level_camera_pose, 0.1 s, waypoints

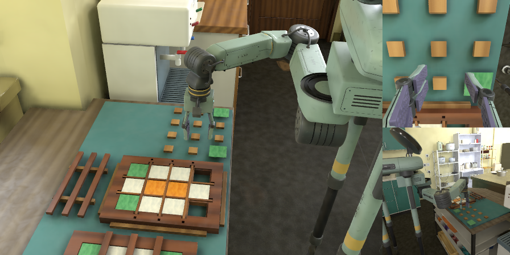R 25 730 948, 0 100 0, 99 0 -12, 60. Base. Camera 1557, 0 60 80, 100 0 0
R506682487500600500599500488060 B500500500

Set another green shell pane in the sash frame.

R513682501500600501599500488060 B500501500
